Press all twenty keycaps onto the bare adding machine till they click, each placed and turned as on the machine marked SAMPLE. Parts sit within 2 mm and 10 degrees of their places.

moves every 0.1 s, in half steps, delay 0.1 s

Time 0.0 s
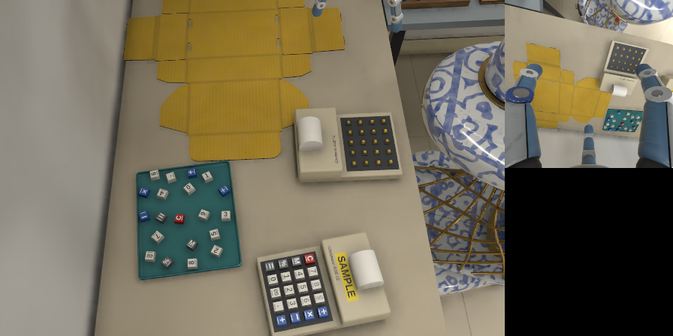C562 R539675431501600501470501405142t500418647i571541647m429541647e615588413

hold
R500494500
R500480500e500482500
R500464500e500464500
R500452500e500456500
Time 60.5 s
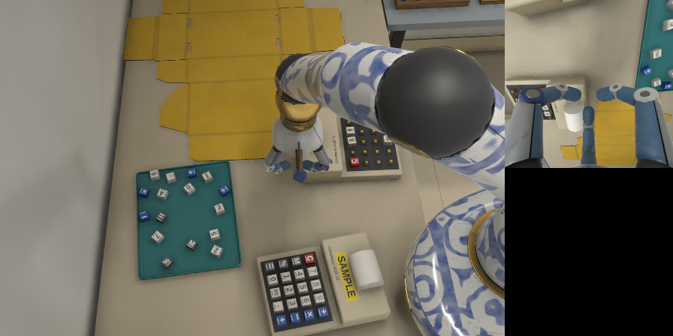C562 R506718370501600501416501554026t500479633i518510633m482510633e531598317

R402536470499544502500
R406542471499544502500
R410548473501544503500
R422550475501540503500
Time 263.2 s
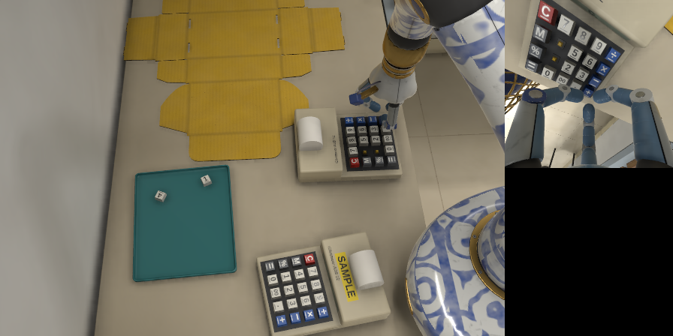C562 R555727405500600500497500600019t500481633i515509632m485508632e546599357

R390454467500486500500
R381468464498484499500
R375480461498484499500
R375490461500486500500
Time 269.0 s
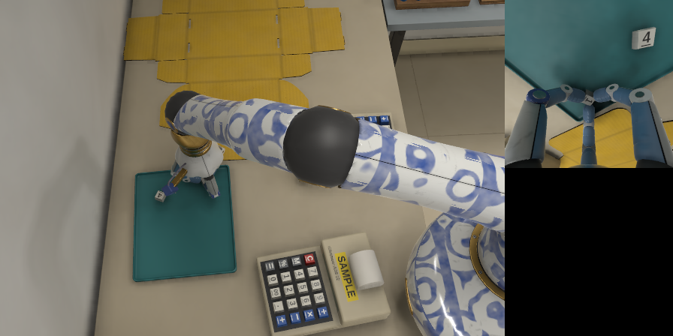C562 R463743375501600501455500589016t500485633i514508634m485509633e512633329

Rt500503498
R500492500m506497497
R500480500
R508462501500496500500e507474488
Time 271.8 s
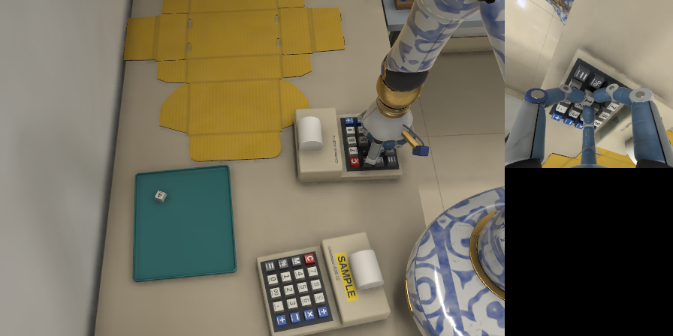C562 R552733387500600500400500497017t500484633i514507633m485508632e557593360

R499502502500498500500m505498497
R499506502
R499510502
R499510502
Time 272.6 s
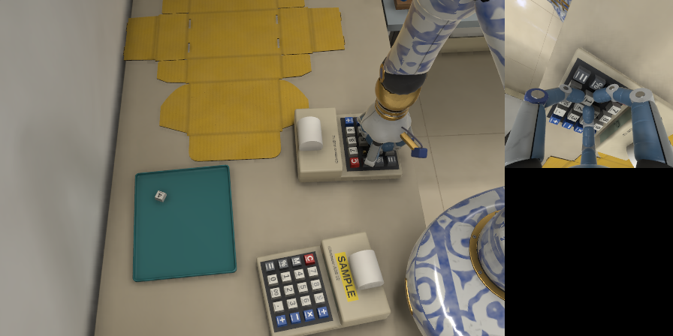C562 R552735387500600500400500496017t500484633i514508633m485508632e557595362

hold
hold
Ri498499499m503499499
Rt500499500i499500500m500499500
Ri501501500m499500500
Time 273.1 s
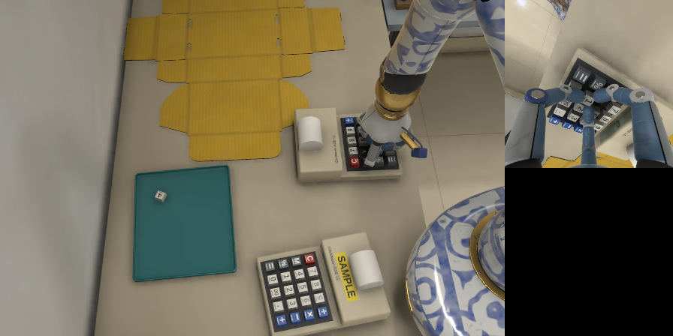C562 R552736387500600500400500496017t500484632i514508633m485508632e557595362

Rt500498500i502501500m498501500
Rt500497500m498502500
Ri502501500
Ri502501500
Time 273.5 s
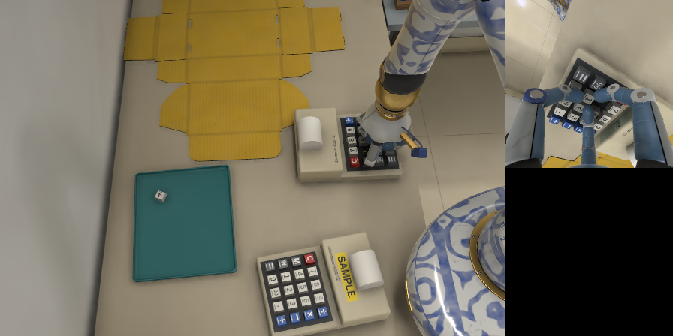C562 R552736387500600500400500496020t500483632i515508632m483509632e557595362

hold
R500496500m499500500
R500492500t500499501
R500490500m500499500
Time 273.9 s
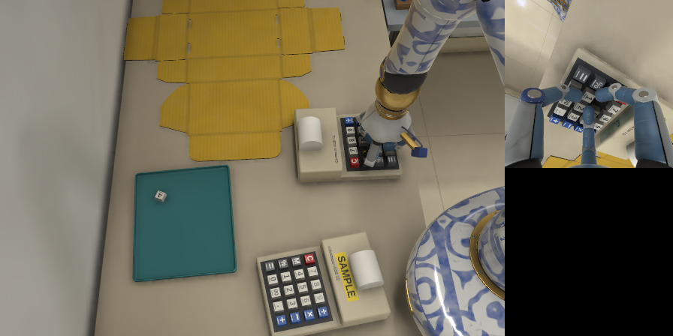C562 R552735387500600500400500496023t500481632i517509632m482510632e557595362

Rm501500500
R500498500
R500500500
hold
Rt500505499i496498500m504498500
R503500499
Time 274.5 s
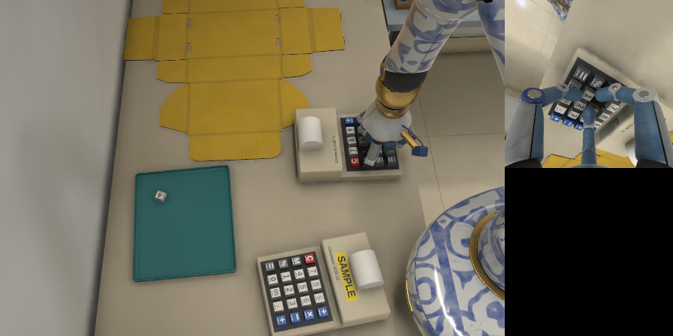C562 R552734387500600500400500496023t500480633i517509632m483510632e557594361

R504500500t500505500i496498500m504498500
R502502501t500504500i496498500m504498500
R500506500t500504500i496498500m504498500
R500510500t500504500i496498500m504497500
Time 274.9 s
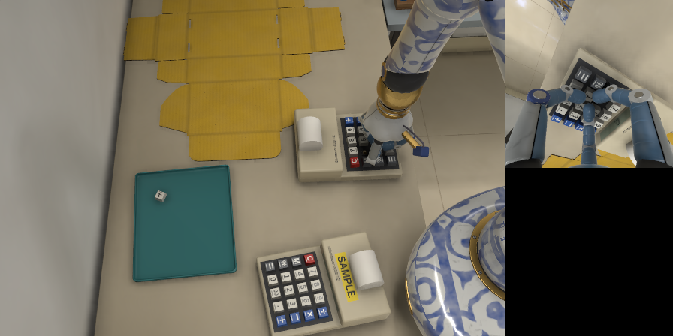C562 R552735387500600500400500496011t500487633i512507633m488507633e557594361

R500510500t500501499i498499498m502499498
R500506500t500503498i495497497m505497497
R500500500t500503498i495497497m505497497
hold
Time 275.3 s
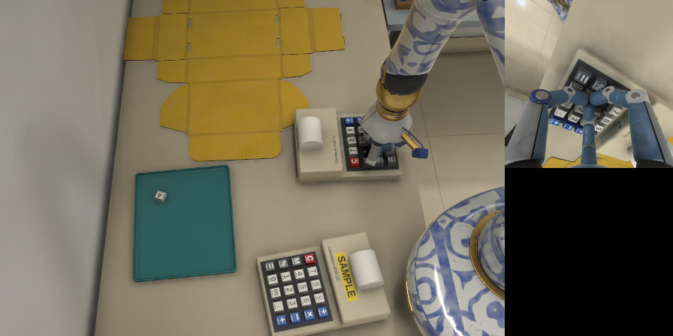C562 R552736387500600500400500496002t500490631i508504630m492504630e557595363

hold
Rt500502499i497499498
Rm503499498
hold
Ri496499498
R500492500t500500499i498500499m502499499
R498480499t500495501i503503501m496502501
R491462496500502500500t500490502i509506502m491506502
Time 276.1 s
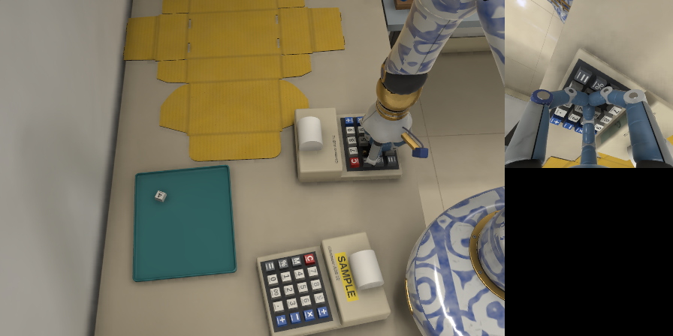C562 R552735387500600500400500496000t500492631i507503630m493504630e557595362

R480442496500504500500t500489502i510506502m490506502
R454434490500506500500
R420436485500510500500
R393450481498510499500i502501500
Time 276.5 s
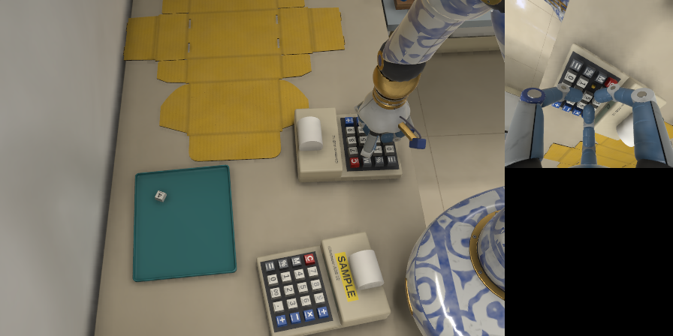C562 R547724386500600500400500499022t500480633i516509632m484509632e557588351

R380468478498512499500
R375484478500512500500
R375496478500512500500
R376502477500512500500
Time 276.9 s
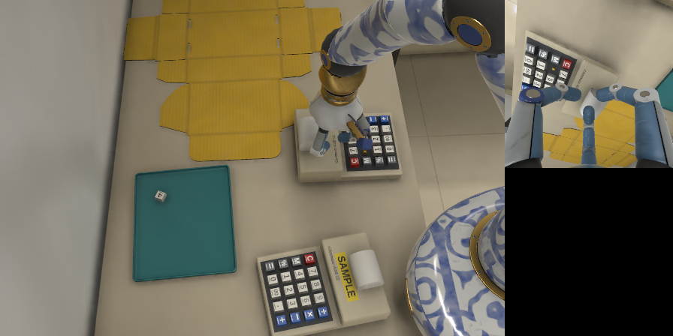C562 R523716382501600500400501507025t500479633i518510632m483510633e547589339

R376508477499510502500e436544470
R374514476501510503500e435552474
R375520478501512503500e438558482
R377524479499512502500
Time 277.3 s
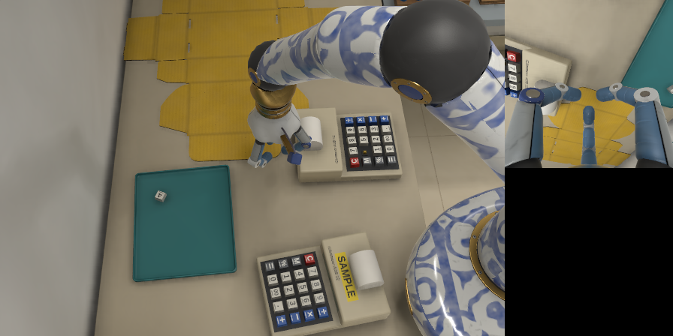C562 R496718377501600500401501516025t500479633i518510632m483510633e533598332

R380528478499512502500
R380532478501510503500
R379536480501510503500
R384538482500512504500
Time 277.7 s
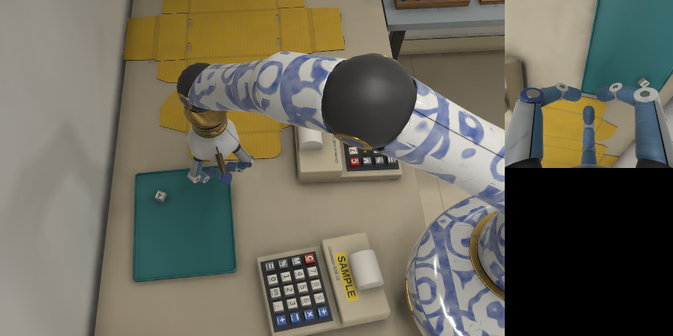C562 R469723372502600500403502525025t500479633i518510632m483510633e520614329

R393542483500512504500
R411542486501510503500
R431542490499508502500
R455536495499506504500
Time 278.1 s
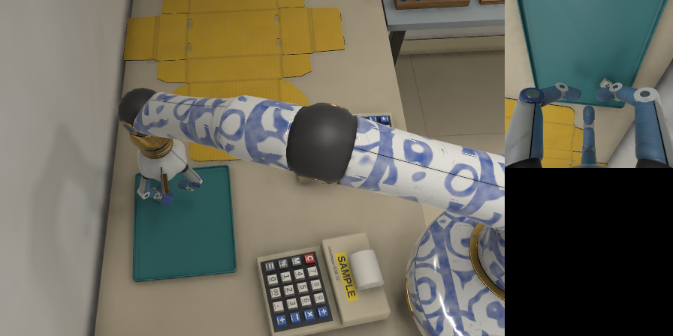C562 R446732368502600501406502533025t500479633i518510632m483510633e512638332

R477526499500504504500
R491514501
hold
hold
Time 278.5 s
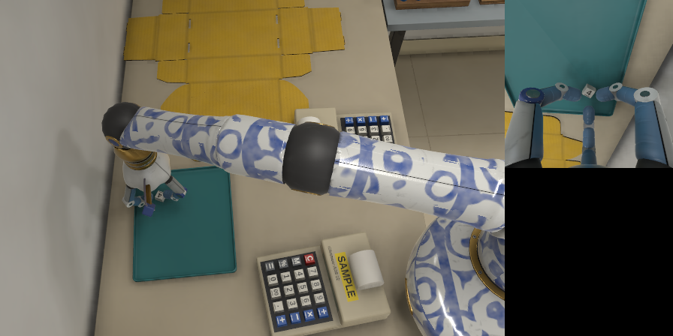C562 R440738367501600501407501536025t500479633i518510632m483510633e510650335

R499500502
hold
hold
R501510503
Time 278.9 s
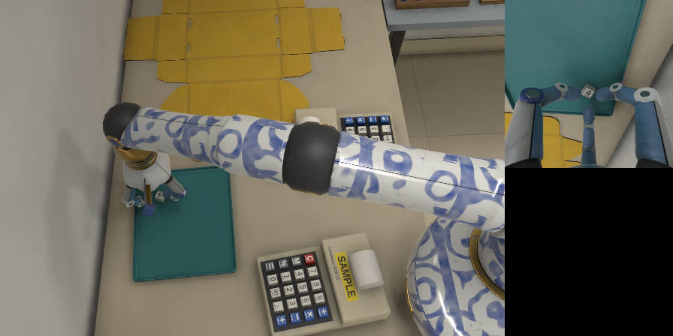C562 R440738367501600501407500536025t500479633i518510632m483510633e510650335

R499522502
R499526502500502500500
R500520500
R500512500
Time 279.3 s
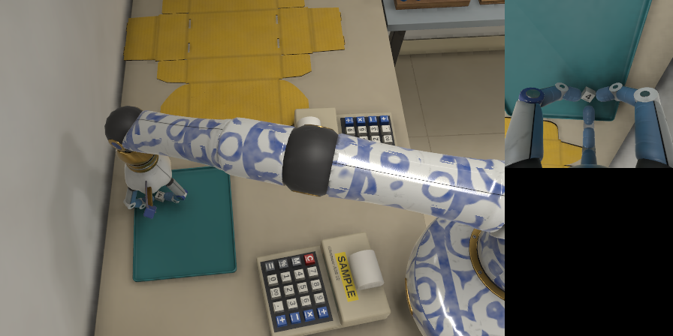C562 R440742367501600501407500537025t500479633i518510632m483510633e510653336

hold
hold
Rt500501500m501500500
Rt500506500i496498500m504498500
hold
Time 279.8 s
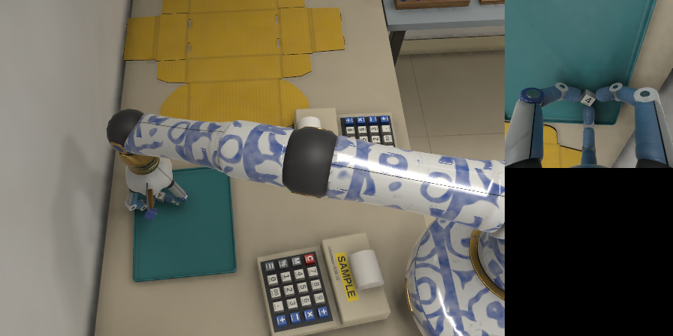C562 R440743367501600501407500537024t500480633i518510632m483510633e510655336

Rt500505500i496498500m504497500
Rt500499500i499500500m501500500
Rt500501498i497498498m503498498
Rt500503497i494497496m506497496
R500492500i495497496
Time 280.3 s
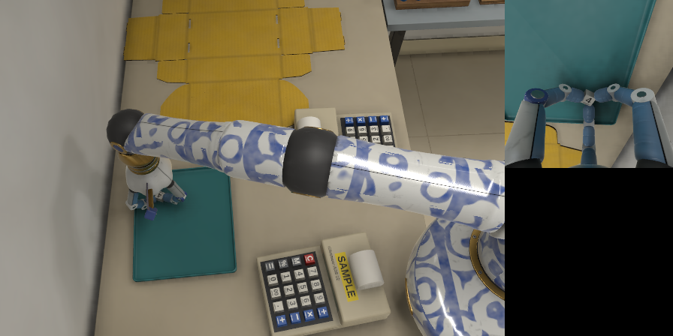C562 R440743367501600501407500537018t500483633i515509633m486508633e510655336

R501480498
R506460500500504500500
R518440503500510500500
R542426508500518500500
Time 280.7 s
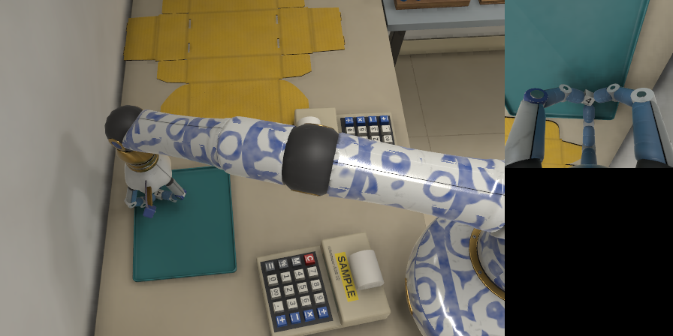C562 R440739367500600501407500538017t500484632i515508632m486508633e510650335

R570420513500526500500e522376461
R597424517500532500500
R613434519499534497500
R620448522499534497500
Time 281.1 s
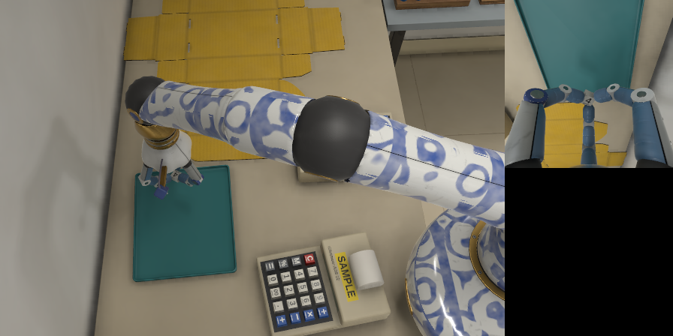C562 R454723370499600501416499554017t500484632i515508632m486508633e515624328

R625458526499534497500
R628468525499534497500
R628476525499534497500
R630484524500534496500
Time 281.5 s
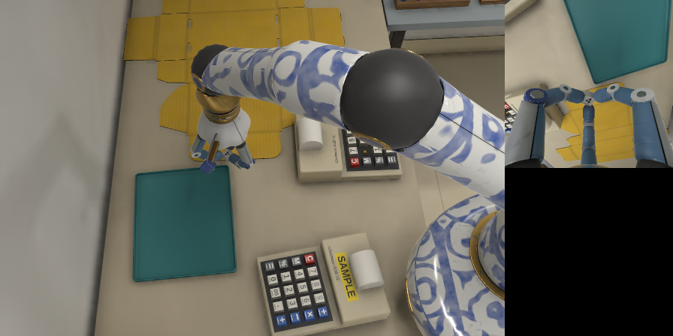C562 R480713375499600501431499573017t500484632i515508632m486508633e527604326

R630490526500534496500e542456502
R630500526499534497500e540464507
R630508526499534497500
R628520525499534497500
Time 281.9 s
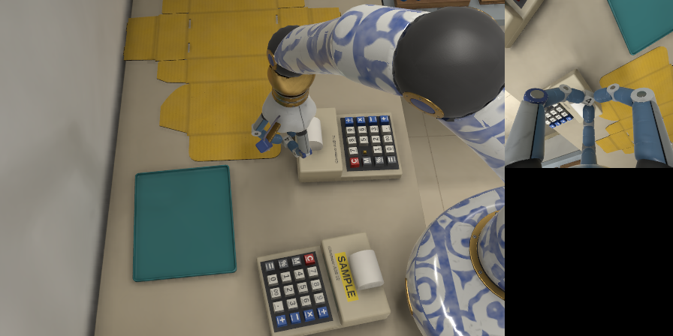C562 R509711380499600500452499588017t500484632i515508632m486508633e538592327

R627532527501534498500
R613546524501532498500
R598560519499534497500
R570566513499532497500
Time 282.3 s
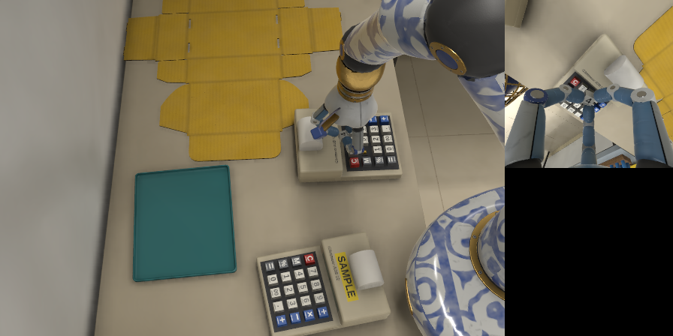C562 R535718385499600500475500597017t500484632i515508632m486508633e544590336

R542564508501526498500
R520550504501518498500
R508532501500510500500
R502518501502506501500
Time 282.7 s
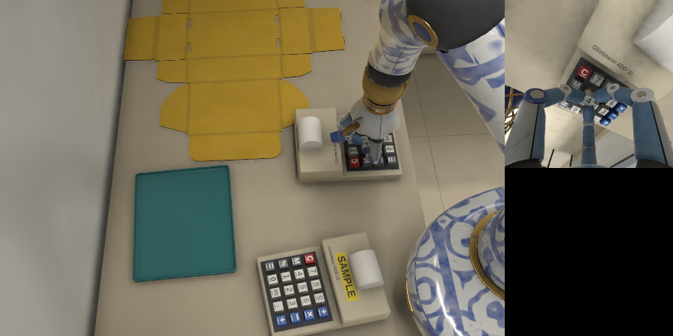C562 R546731387501600499494501600017t500484632i515508632m486508633e543596348

hold
hold
Rt500502500i494498497m506497496
R499500502
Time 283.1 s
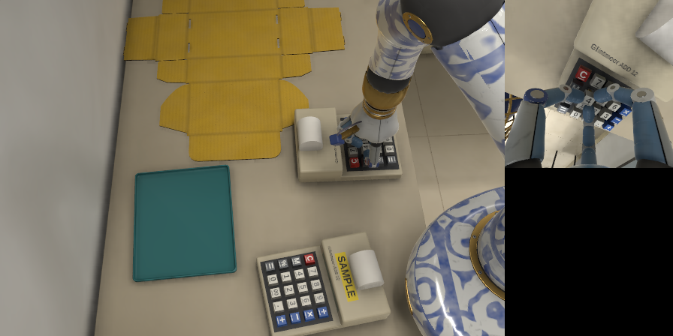C562 R546734387500600500497500600017t500484632i515508632m486508633e542597350

R499504504500502500500
R499506504
R500508500
R500506500
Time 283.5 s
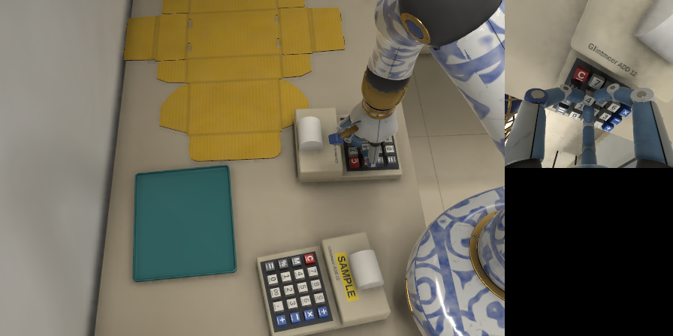C562 R546734387500600500498500600017t500484633i515508632m486508633e542598351

R500504500
hold
hold
hold
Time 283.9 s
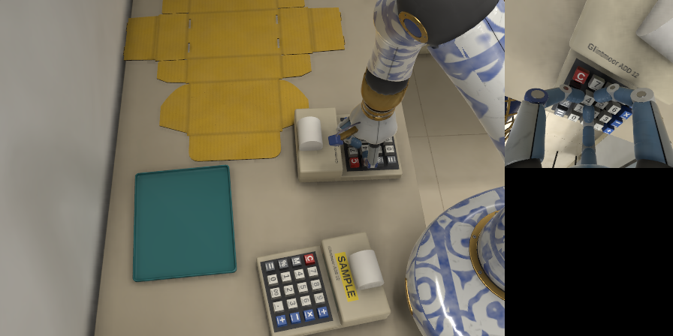C562 R546735387500600500498500600017t500484633i515508632m486508633e542599352

Rt500501499i497499498m503499497
Rt500501500i499500500m501500500
Rt500499500i501501500m499500500
Rt500498500i502501500m498501500
Rt500497500i502501500m498501500
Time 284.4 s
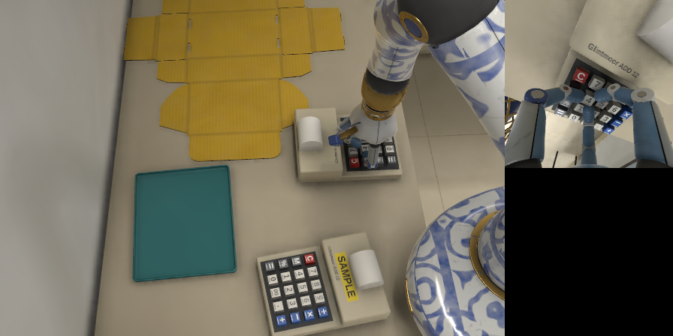C562 R546735387500600500498500600018t500484633i516509633m485508633e542599352

hold
Rt500498500m499501500
hold
R500498500
R500492500
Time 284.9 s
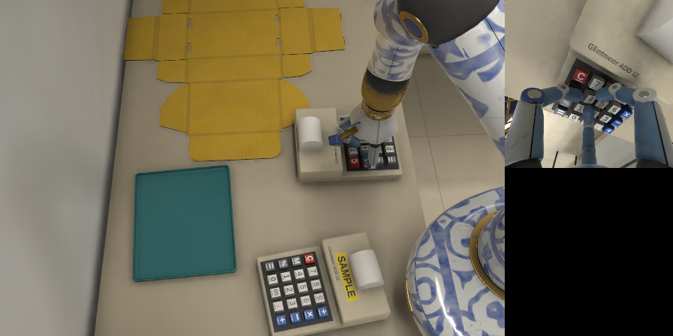C562 R546735387500600500498500600023t500481633i517509633m483509633e542599352

R500490500
hold
hold
R500500500
hold
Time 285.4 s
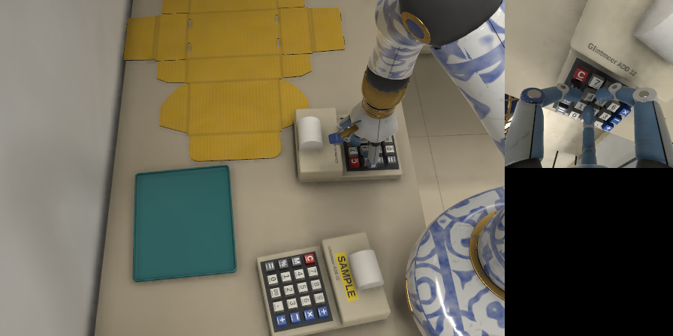C562 R546734387500600500498500600023t500481633i517509633m483509633e542598351

R500498500
R500492500
R500490500
hold
hold
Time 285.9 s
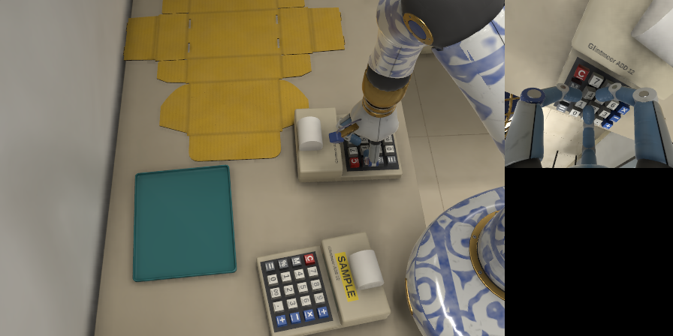C562 R546733387500600500498500600023t500481633i517509633m483509633e542597350

hold
Rt500505500i495498500m505498500
R500502500
R500504500t500505500m505498500
R500504500t500504500i496497500m505497500
